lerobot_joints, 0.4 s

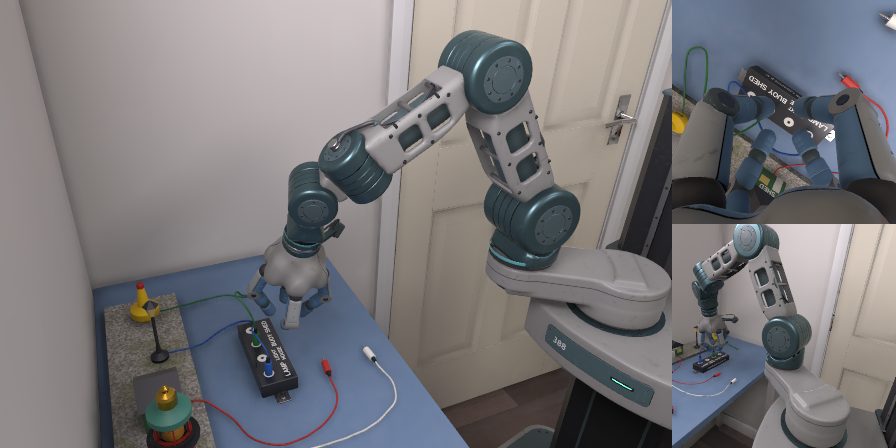R joints 48 -34 21 110 23 40 -93, 521 -320 120, 2 -31 -95, 46 85 -26, 34, tips 0 -27 158, 26 0 157, 0 26 157, -26 0 157. Torso joints 585. Camera 881 338 699, -50 -72 -48, -82 57 1
{"j1.pos": 47.8, "j2.pos": -33.6, "j3.pos": 21.3, "j4.pos": 110.4, "j5.pos": 22.7, "j6.pos": 40.4, "j7.pos": -92.8, "grip.pos": 21, "thumb_x.pos": 0.0, "thumb_y.pos": -26.5, "thumb_z.pos": 157.6, "index_x.pos": 26.3, "index_y.pos": 0.0, "index_z.pos": 157.2, "middle_x.pos": 0.0, "middle_y.pos": 26.4, "middle_z.pos": 157.0, "ring_x.pos": -26.2, "ring_y.pos": 0.0, "ring_z.pos": 157.4, "t1.pos": 585.2}

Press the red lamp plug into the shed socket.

{"j1.pos": 40.7, "j2.pos": -40.7, "j3.pos": 26.0, "j4.pos": 116.1, "j5.pos": 40.7, "j6.pos": 37.0, "j7.pos": -113.2, "grip.pos": 22, "thumb_x.pos": 0.0, "thumb_y.pos": -26.6, "thumb_z.pos": 157.6, "index_x.pos": 26.5, "index_y.pos": 0.0, "index_z.pos": 157.2, "middle_x.pos": 0.0, "middle_y.pos": 26.7, "middle_z.pos": 157.0, "ring_x.pos": -26.7, "ring_y.pos": 0.0, "ring_z.pos": 157.3, "t1.pos": 585.2}
